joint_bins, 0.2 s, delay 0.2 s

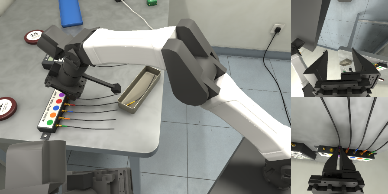R joints 16 61 48 40 83 -17, 630 -131 17, 47 27 -84, -56 83 -5, 4. L joints 41 6 110 42 66 -2, 272 23 119, -1 -54 -84, 74 56 -37, 75. Camera 201 34 559, 39 -46 -80, -76 -65 1

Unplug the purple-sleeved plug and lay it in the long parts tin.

128 126 129 135 130 128 0 128 128 128 128 128 128 255
